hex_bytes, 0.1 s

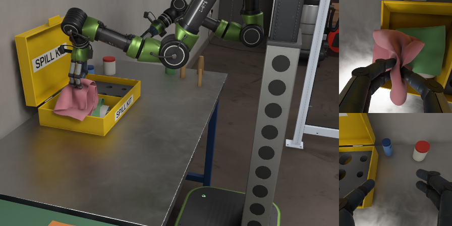R -117 511 1788, -70 70 14, 19 -1 98, 72, tips 0 -45 146, 12 44 147, -12 44 147. L -309 553 1379, -11 98 -15, 25 18 95, 0, tips 0 8 144, 12 -6 146, -12 -6 146. Base. Camera 713, 2 43 90, 100 -4 0

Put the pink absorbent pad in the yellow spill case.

8008008008008008006C18008008008008008008008008007FC8728287CB7ED812FFF800800800800800800800800800800800800
